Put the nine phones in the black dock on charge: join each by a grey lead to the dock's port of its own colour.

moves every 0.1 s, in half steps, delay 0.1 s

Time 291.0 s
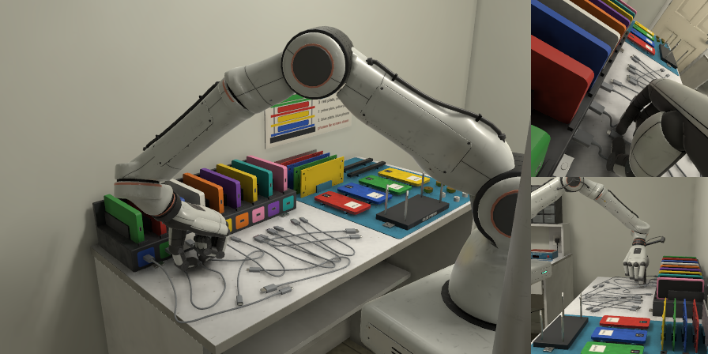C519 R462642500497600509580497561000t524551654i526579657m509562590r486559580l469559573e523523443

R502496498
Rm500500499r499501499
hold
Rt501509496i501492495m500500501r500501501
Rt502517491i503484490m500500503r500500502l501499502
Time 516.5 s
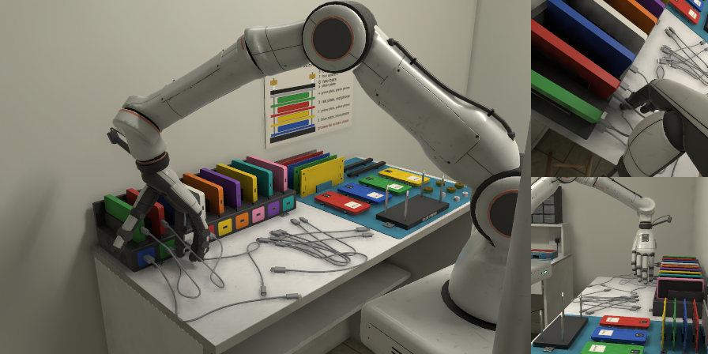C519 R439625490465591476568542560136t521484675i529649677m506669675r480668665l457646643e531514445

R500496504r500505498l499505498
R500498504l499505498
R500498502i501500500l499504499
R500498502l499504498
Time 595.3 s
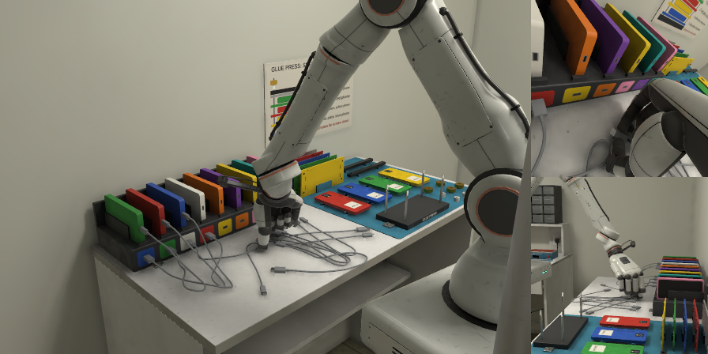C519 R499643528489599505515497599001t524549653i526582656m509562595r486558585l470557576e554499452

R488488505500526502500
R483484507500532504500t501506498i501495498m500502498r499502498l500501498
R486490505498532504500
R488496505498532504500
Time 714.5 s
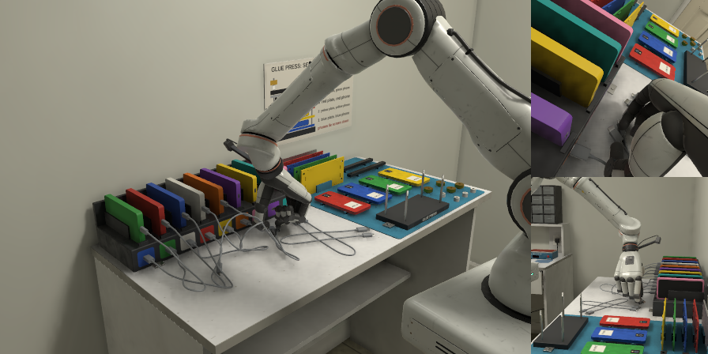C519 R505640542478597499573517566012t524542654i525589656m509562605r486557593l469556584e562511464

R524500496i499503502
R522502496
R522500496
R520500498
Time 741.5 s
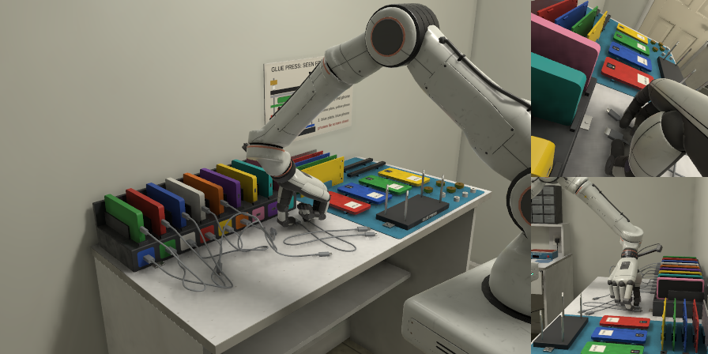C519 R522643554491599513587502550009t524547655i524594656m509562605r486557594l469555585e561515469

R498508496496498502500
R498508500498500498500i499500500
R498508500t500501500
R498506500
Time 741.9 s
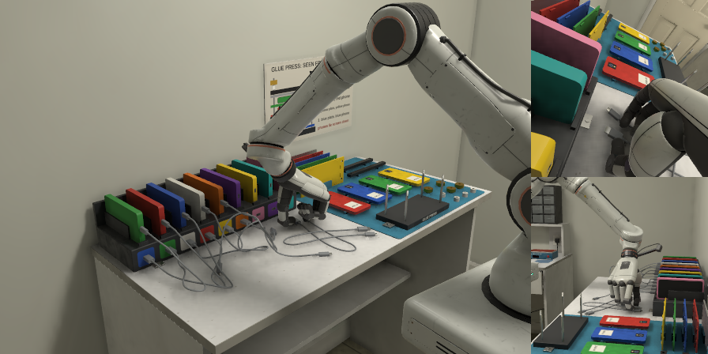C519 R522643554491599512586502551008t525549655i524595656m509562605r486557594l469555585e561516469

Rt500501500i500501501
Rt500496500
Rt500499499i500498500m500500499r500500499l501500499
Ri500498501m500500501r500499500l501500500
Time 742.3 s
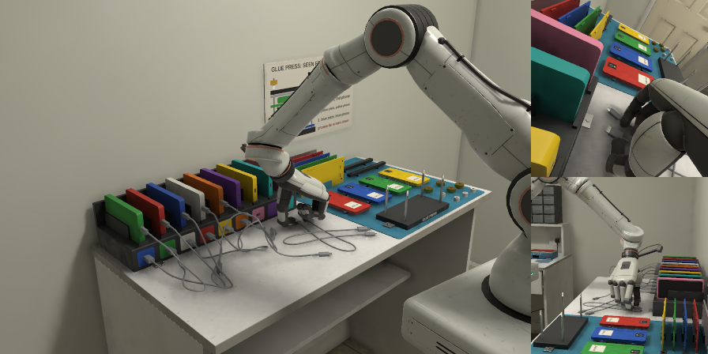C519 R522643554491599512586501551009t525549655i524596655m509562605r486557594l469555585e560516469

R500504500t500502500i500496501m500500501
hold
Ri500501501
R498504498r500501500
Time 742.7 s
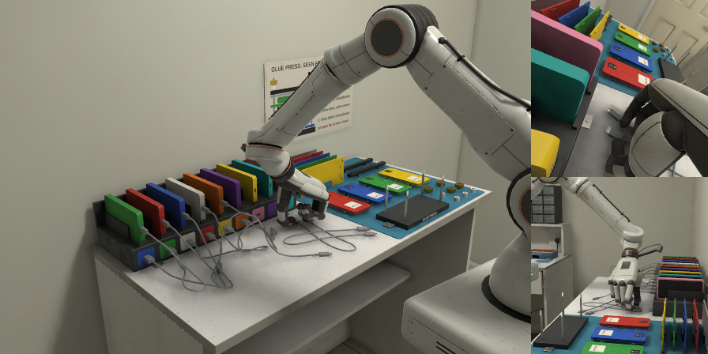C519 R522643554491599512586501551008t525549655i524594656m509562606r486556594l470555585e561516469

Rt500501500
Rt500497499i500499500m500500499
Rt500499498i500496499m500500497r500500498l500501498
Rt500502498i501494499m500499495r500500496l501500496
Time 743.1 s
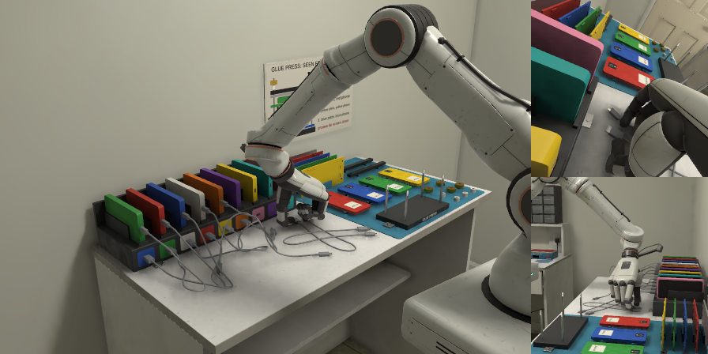C519 R521643554491599512586501551009t525548654i524596656m509562605r486557594l470555585e560516469

Ri501494499m500500495r500500496l501500496
Rm500500495r500500496l501501496
R502504498t500497502i500500502m500500505r500500503l500500503
R502508498500500502500t500499502i500498502m500500506
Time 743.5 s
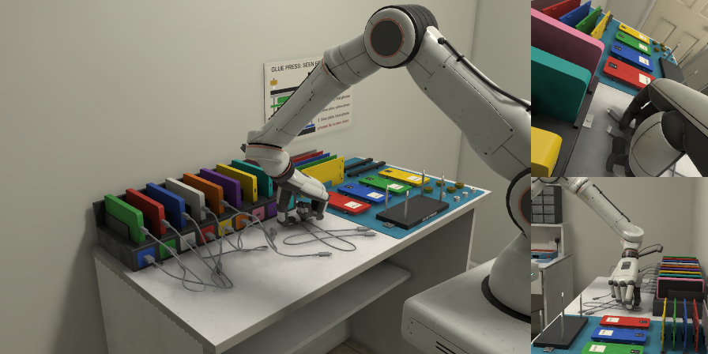C519 R521643554491599512586502551004t525551653i525591655m509562599r486557589l471556580e560516469

R500510498t500500502i500498502
R500508498500500502500t500503501i500497502l500500501
R500506498i499502501
Rt499503500
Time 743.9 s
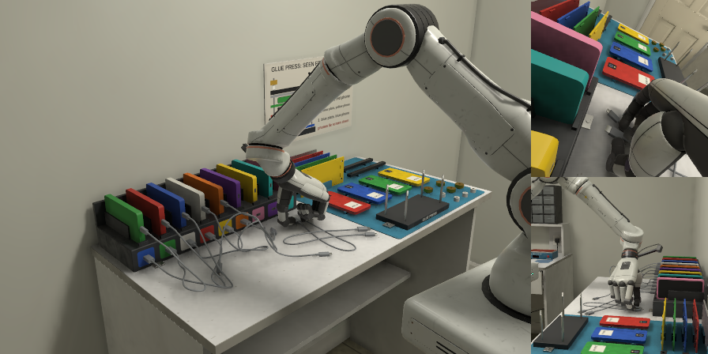C519 R522643554491599513586501550003t525551655i525589656m509562605r486557593l470555584e561516469

R500506496t500503500
R500504498
Rt500502500i500502502
R502504498t500502500
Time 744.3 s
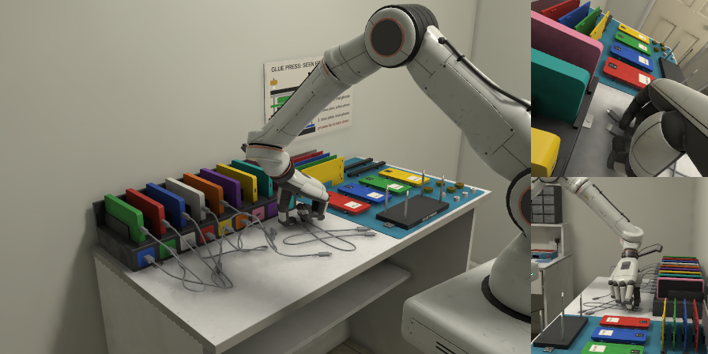C519 R521643554491599513586502551001t525554655i525591655m509562605r486557593l470555584e561516469

hold
Rt500503499
hold
Rt500498499
Rt500499499i500499500m500500499
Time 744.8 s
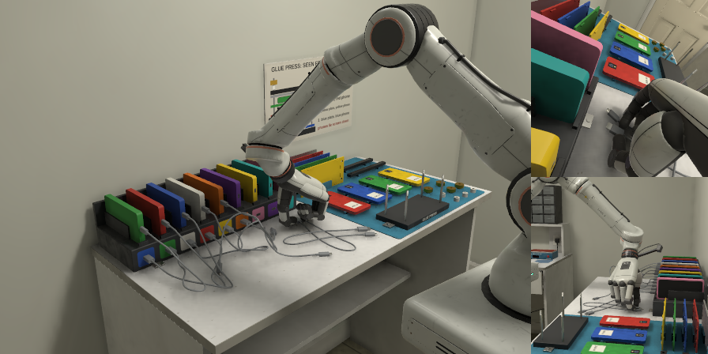C519 R521643554490599513586502550000t525556655i525591655m509562605r486557593l470555584e561516469

R502508498t500502498i500497499m500500496r499501497l500501497
R502510498t500505498i500496499m500499495r500500496l501500496
Rm500500495r500500496l501501496
Rm500500495r500500496l501501496
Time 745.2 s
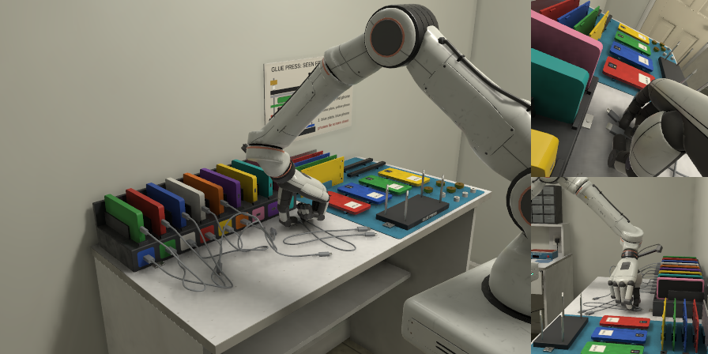C519 R522643554490599513586502550000t524556653i525590654m509562602r486557591l470556582e561516469

R500506496m500500496r500500496
R500504496498498502500m500500496r500501496l500501497
Rm500500496r500501496l500501497
Rm500500496r499501496l500501497
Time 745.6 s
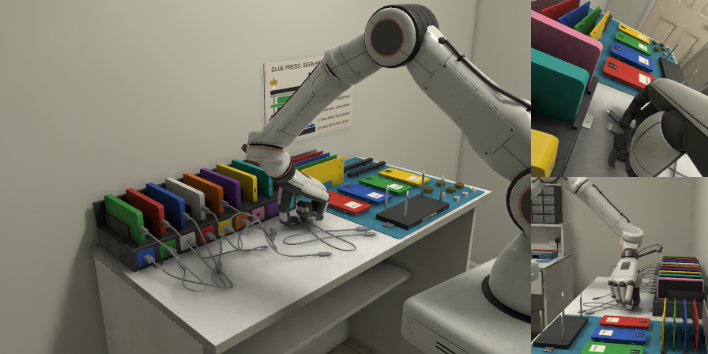C519 R522643554490599513586502551000t524557653i525590654m509562596r486557586l470557577e561516469

Rm500500496r499501496l500501497
Rm500501497l500501497
Rm500502497r500502498l500501498
Rt501501499m500501500r500501500l500500499
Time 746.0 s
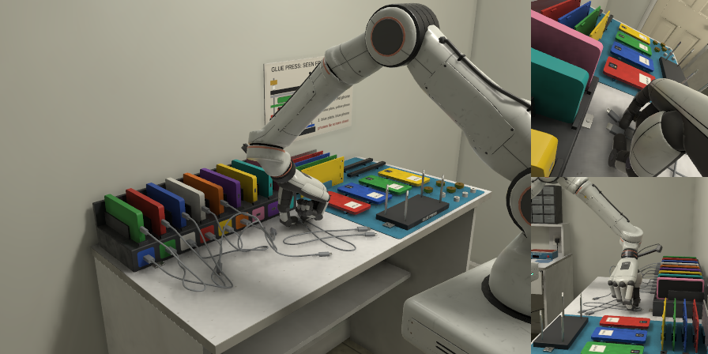C519 R522643554490599513586502551000t524557653i525590654m509562591r486559581l469559573e561516469

R500502496t500495500i500498501m500499506r500500504l500500503
R500500496t500489501i500499502m500499508r500498511l501497509
Rt500488502m500500509l501497510
Rt500492501m500500509
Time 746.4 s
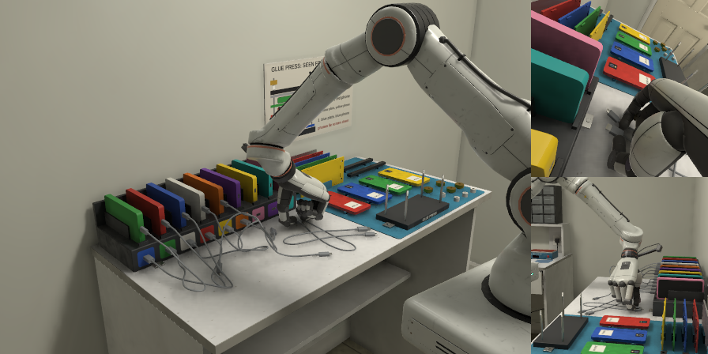C519 R521643554490599513586502551003t524552654i525590655m509562595r486558586l469558577e561515469

R502506498i500499501m500500503r500500503l501499503
Rm500500503r500500503l501500502
R500502500m500500503
R498502502498502500500i499500502
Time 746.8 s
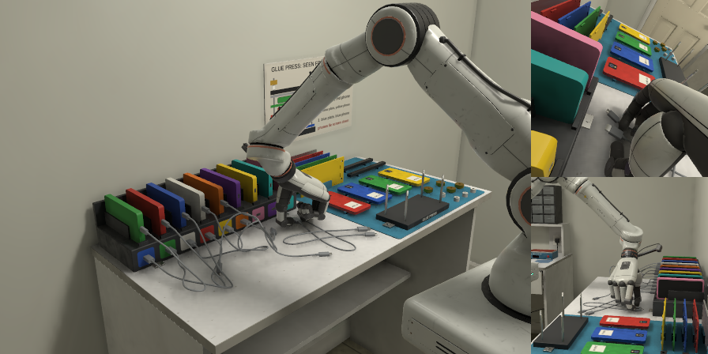C519 R522643554490599513586502551010t524544655i525589656m509562602r486557593l470555584e561515469

R498502502
R498502502
Ri500500501
hold
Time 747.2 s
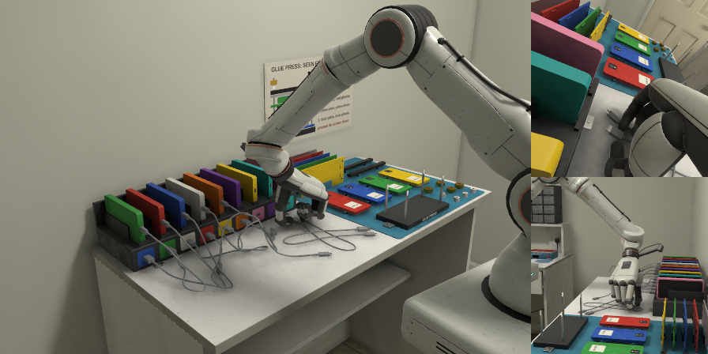C519 R521643555491599512587502550010t524544655i525589657m509562605r486557594l470556585e560516470

hold
R502504502500502502500t500505500i501495500
R504504506500508502500
R506504506500508500500i501495500
Rt500503500i500495500
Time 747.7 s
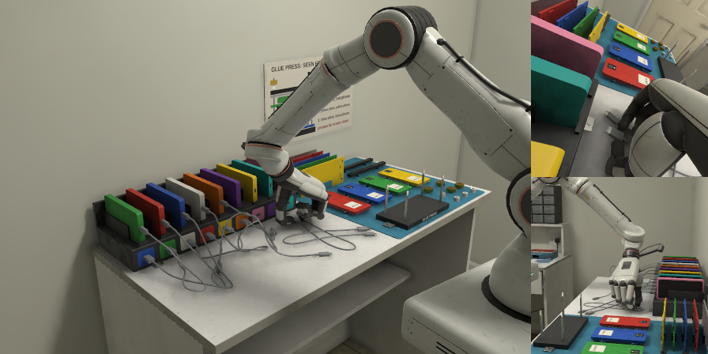C519 R522643555491599513588502547005t524548655i525586656m509562605r486557594l470556585e560517470

R502504500i500496501
Rt500497500i500499501
Rt500501499i500498499m500500499r500500499l500500499
Rt501505498i501495498m500500496r500500496l500500497
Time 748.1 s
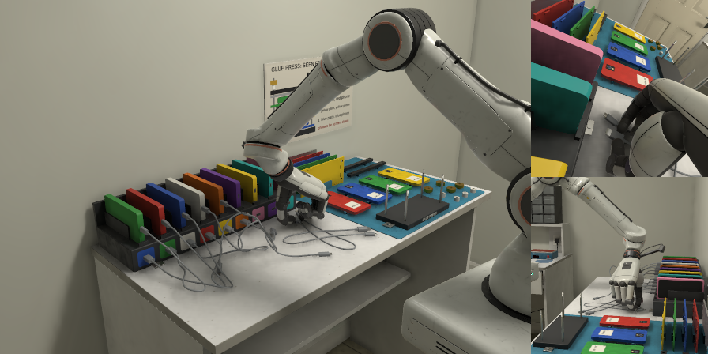C519 R522643556491599514589501546003t524548655i526582657m509562605r486557594l470556585e560517471

Rt501507497i501494497m500499495l501500496
Rt501506498m500500495r500500496l501501496
Ri501495498m500500495r500500496l501501496
Rm500500496r500500496
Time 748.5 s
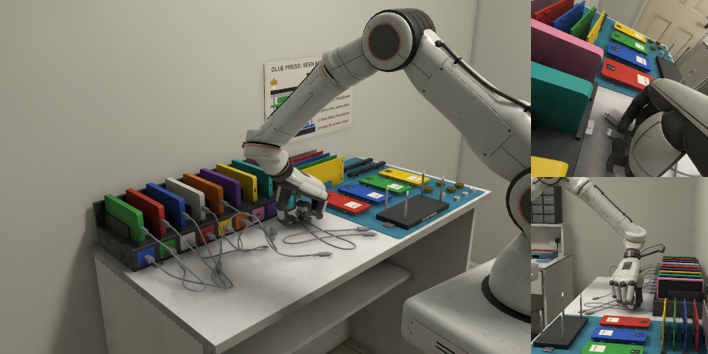C519 R522643556491599514589501546001t525550654i526582656m509561599r486557589l470556580e560518471

Rm500500496r500501496l500501497
R500500498t501507497i501493497m500500496r500501496l500501497
R500494498m500500496r500501496l500501497
R506478496498496502500i501492497m500500496r499501496l500501497
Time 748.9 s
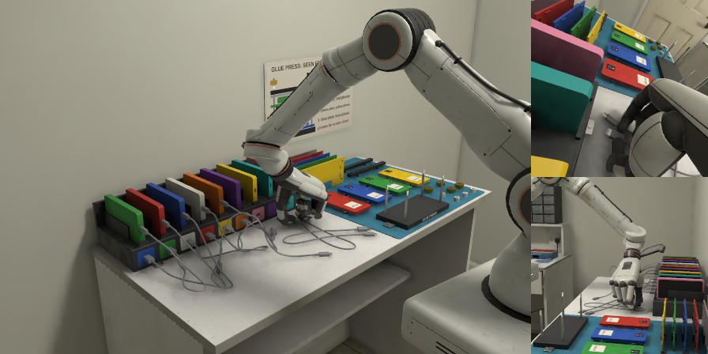C519 R522643556491599513589502546000t525550654i526582656m509562594r486558584l470558576e560517471

R519454493500490502500t501508497m500501497r499501497l500501497
R541446487500482502500
R568460477498476500500m500502498r500502498
R572486478498476500500
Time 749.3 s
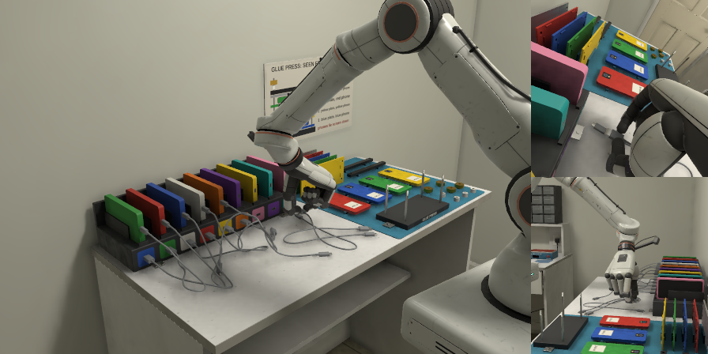C519 R527634554489599512584503555001t525550655i526581656m509563590r486559581l469559573e566510467

R551506488498480500500
R526514496498486500500
hold
R502500498
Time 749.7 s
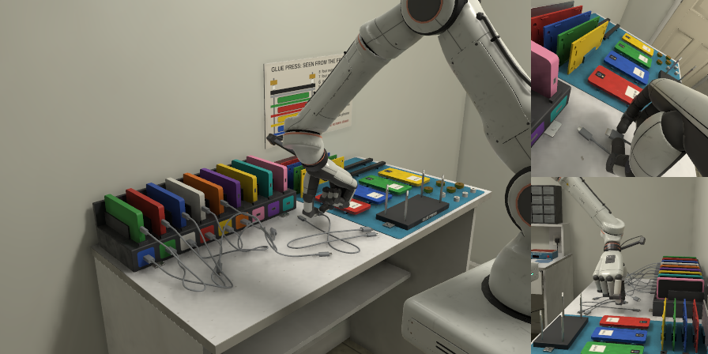C519 R536636552487599509575504566002t525550655i526581656m509564589r486560580l469559572e574502463

R500496498502500500500
R502498498
hold
hold
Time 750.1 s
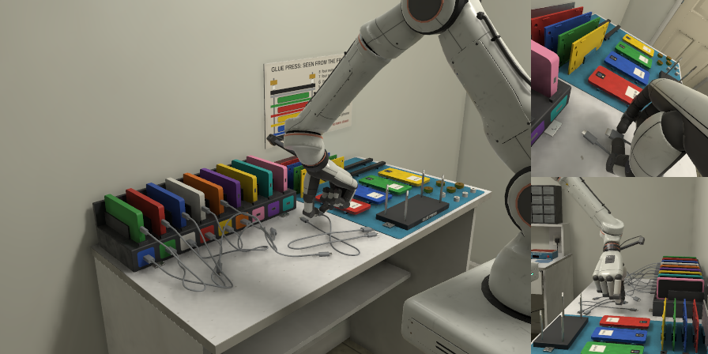C519 R536635551487599509575503566002t525550655i526581656m509564589r486560580l469559572e574502463

hold
hold
R489498515t502515493i503486493m500500502r500500501l500500501
R473500532502500498500t503524487i505478486
R465504541502500496500t504528484i506474483m500500501
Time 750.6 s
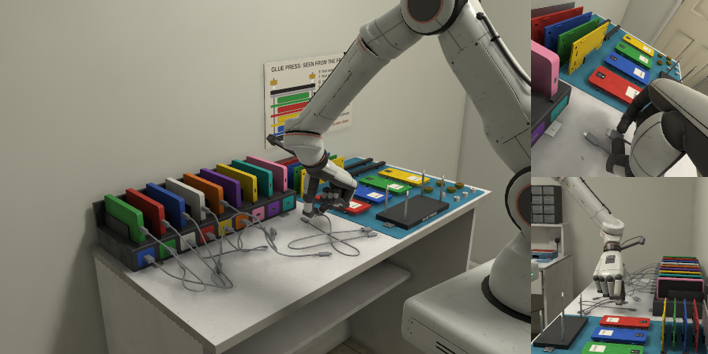C519 R535635553487599510575503566002t525550655i526581656m509564589r486560580l469559573e573503464

R462506543502500496500t504529484i506473483m500500499r499501499l501500500
R467504537504500496500l501500499
R471504532t504529483
R480504521i506473482
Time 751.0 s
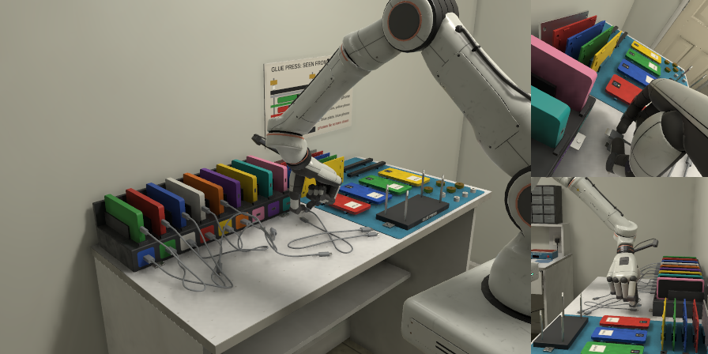C519 R528637562491599511575500566001t525550655i526581657m509564590r485561580l469559573e567510469

R489502513502500500500
hold
R500498500
hold
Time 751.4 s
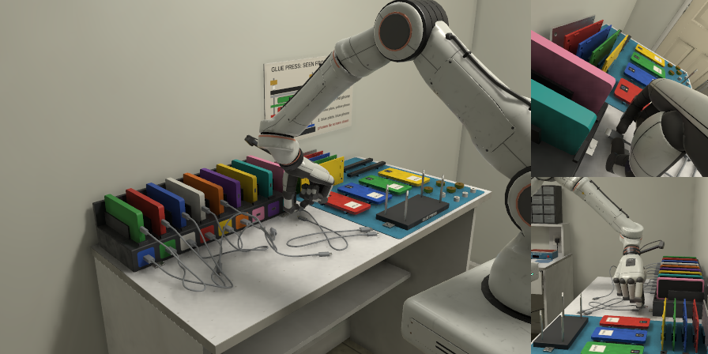C519 R525638565492599512576499565001t525550655i526581657m509564590r485561580l469559572e565514471

R502498500
hold
R498498506
R493498509500498502500
R491498511
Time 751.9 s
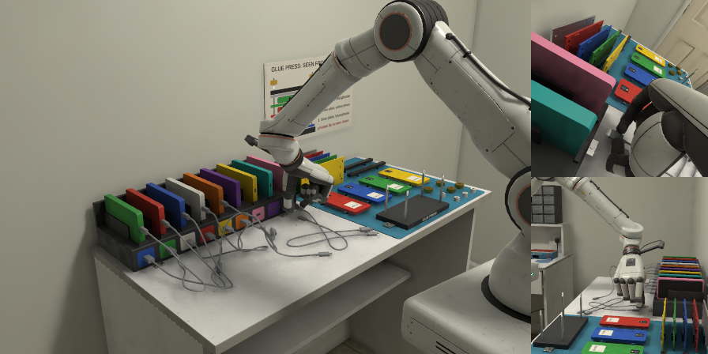C519 R524638566491599512576499566001t525550655i526581657m509564590r485561580l469559572e565514472

R491496511500498500500
R491496509500498500500
R495498508
R498500506
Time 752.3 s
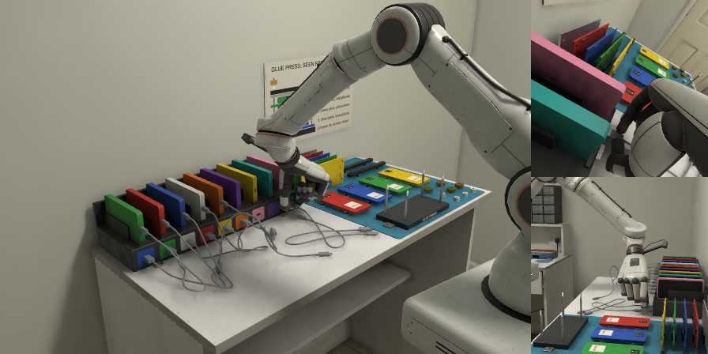C519 R522637568491599512574499567001t525550655i526581657m509564590r485561580l469559572e564516473

R498498504
R496496504
hold
hold
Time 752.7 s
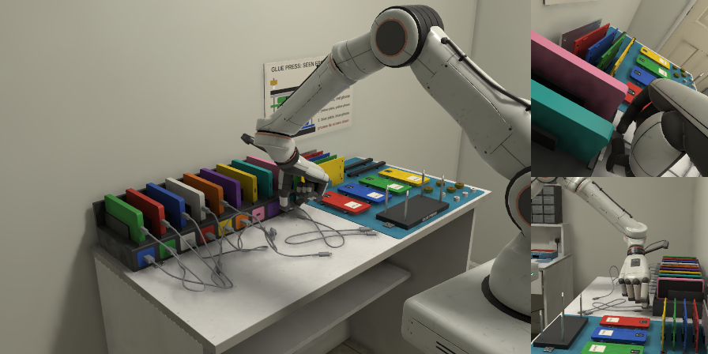C519 R522638569491599512575499566001t524550655i526581657m509564590r485561580l469559572e564516473

R500496500
R504496496
R504496496
R502494496
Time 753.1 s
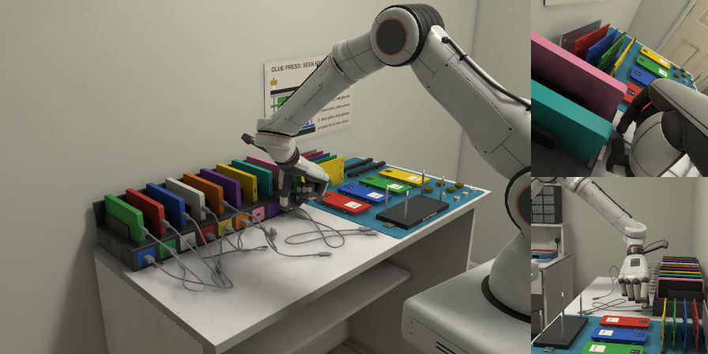C519 R522637569490599512574499567001t525550655i526581657m509564590r485561580l469559572e564516473

hold
hold
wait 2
R502500498498500500500
hold
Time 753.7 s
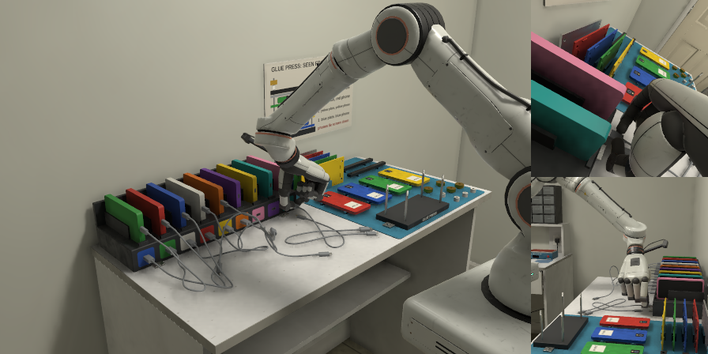C519 R522637568490599512574499567001t525550655i526581657m509564590r485561580l469559572e564515473

R500498502
R498496504
R498498504
hold
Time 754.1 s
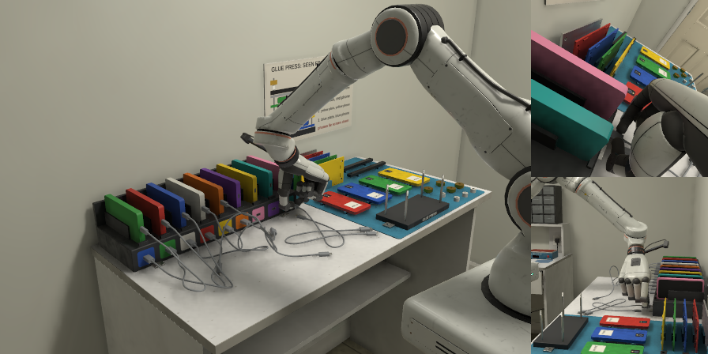C519 R521637569491599511574500567001t525550655i526581657m509564590r485561580l469559572e564516473

hold
R502496498
R504496496
R504496494502500502500
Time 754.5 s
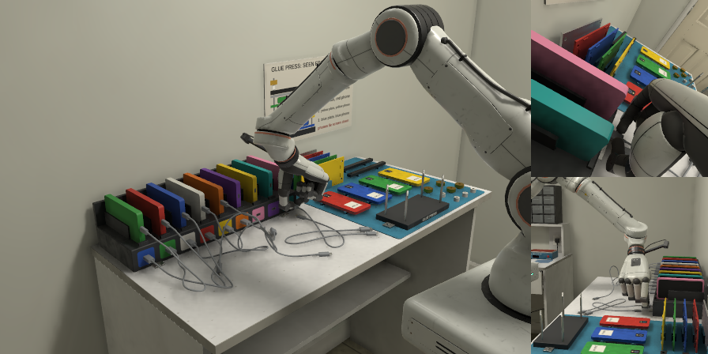C519 R521637569491599511574500567001t525550655i526581657m509564590r485561580l469559572e564516473

R504496494
R502496496502500500500
R502498498
R502498498
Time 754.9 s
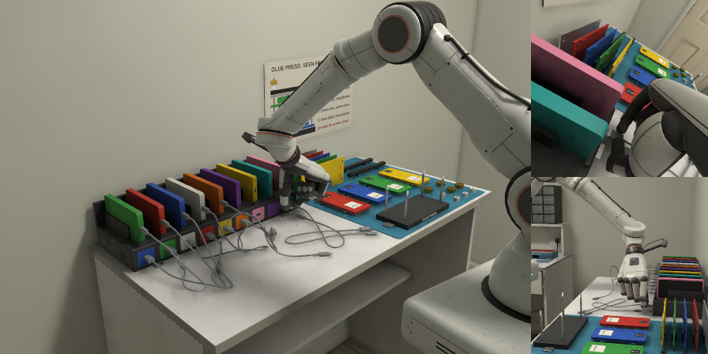C519 R522637568490599512574499567001t525550655i526581657m509564590r485561580l469559572e565515472

hold
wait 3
R500498500498500500500
R500498502
R500500504
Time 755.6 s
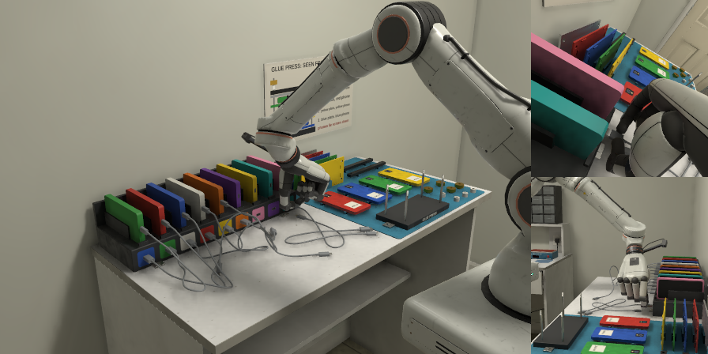C519 R522637568490599512574499567001t525550655i526581657m509564590r485561580l469559572e564515472

R498500504
R498498504
hold
hold
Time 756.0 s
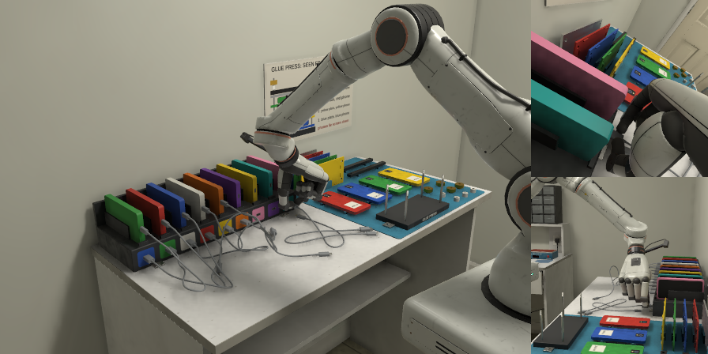C519 R521637569490599511575500567001t525550655i526581657m509564590r485561580l469559572e564516473

R500498502
hold
hold
R498496502
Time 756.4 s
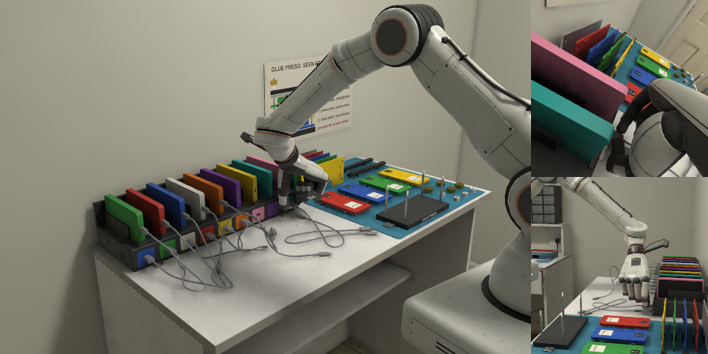C519 R521637569490599511575500567001t525550655i526581657m509564590r485561580l469559572e564516473

R498496504
R496498506
R496498506
R496496506
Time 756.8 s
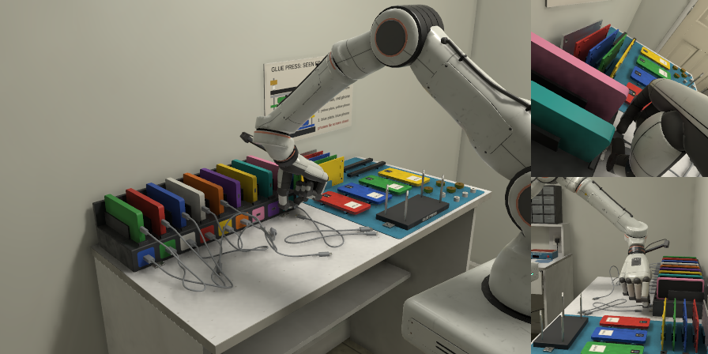C519 R521637569490599511575500567001t524550655i526581657m509564590r485561580l469559572e564516473

hold
hold
hold
R494496504
R492496503
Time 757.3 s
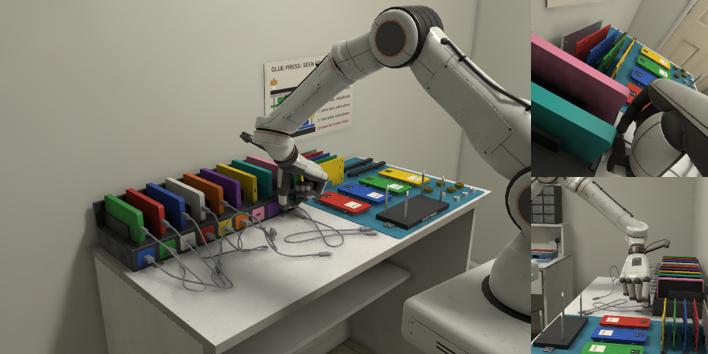C519 R521637570490599511575500566001t523550655i526581657m509564590r485561580l469559572e564517473

R492496505
R492496505
R494498504
hold
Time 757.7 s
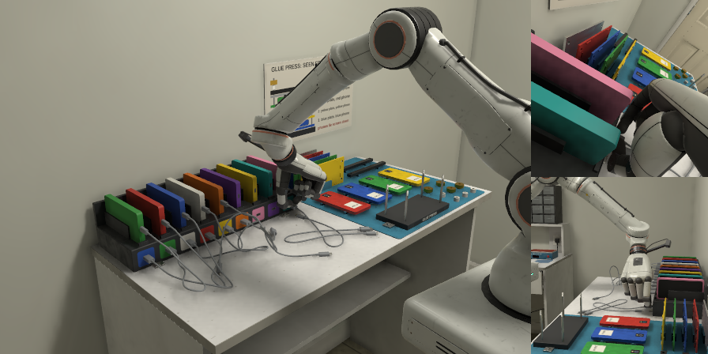C519 R520637570490599511575500566001t523550655i526581657m509564590r485561580l469559572e563517474

hold
hold
hold
R502498498500500500500
hold
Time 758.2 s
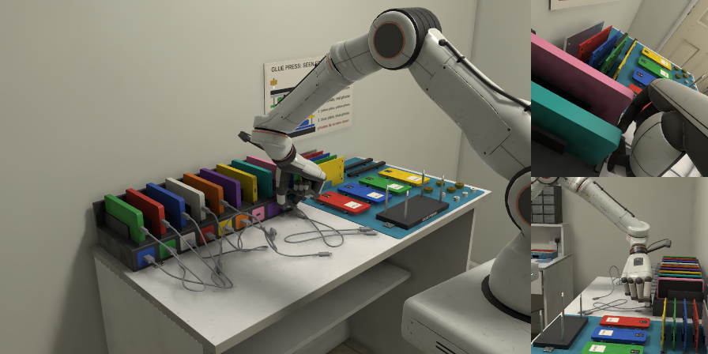C519 R520637570490599511575500566001t523550655i526581657m509564590r485561580l469559572e563517474

hold
hold
R502498498
hold
hold
